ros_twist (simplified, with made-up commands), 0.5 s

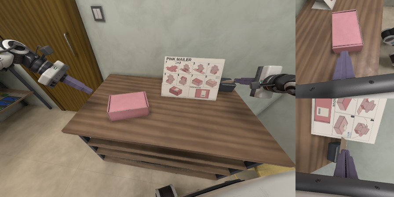R 489 -617 866, 82 -29 -49, 46 -16 87, 0. L 603 178 852, -1 -64 -77, -100 2 0, 0. Base. Head -14 43. Camera 151 -19 1166, 71 -17 -68, -24 -97 0

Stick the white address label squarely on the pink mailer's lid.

right_twist: {linear: {x: 0.043, y: 0.268, z: 0.011}, angular: {x: 0.01, y: 0.10, z: 0.14}}
right_gripper: {position: 0.003}
left_twist: {linear: {x: 0.012, y: -0.034, z: -0.008}, angular: {x: 0.01, y: 0.00, z: -0.02}}
left_gripper: {position: 0.002}
cmd_vel: {linear: {x: 0.000, y: 0.000}, angular: {z: 0.000}}
head: {pan: 0.00, tilt: 0.00}
